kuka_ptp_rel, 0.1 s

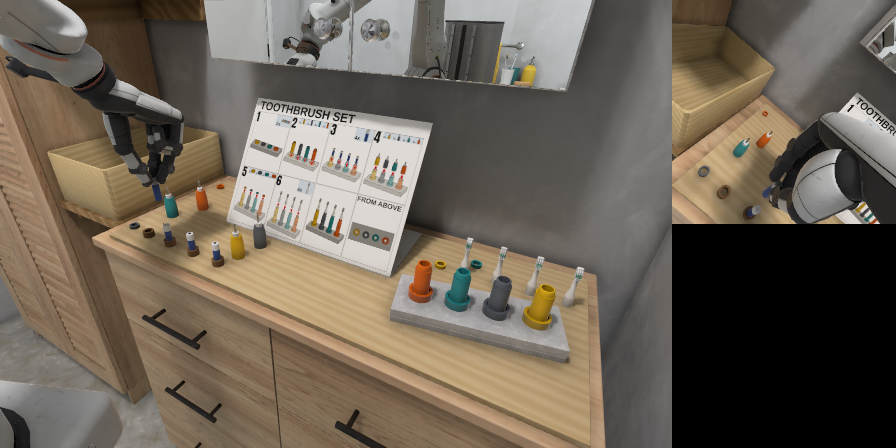R joints -9 -3 124 -42 34 42, 581 41 169, 0 0 -100, 95 -30 0, 3, tips 22 53 176, 34 79 178, 9 76 178, -14 61 81, -31 59 73. Torso joints 520. Camera -77 -392 455, 87 9 -49, 11 -99 2

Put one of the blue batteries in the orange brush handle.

PTP_REL {A1 3.32, A2 -1.30, A3 1.05, A4 3.75, A5 -1.27, A6 -5.38}
GRIP(0.0)
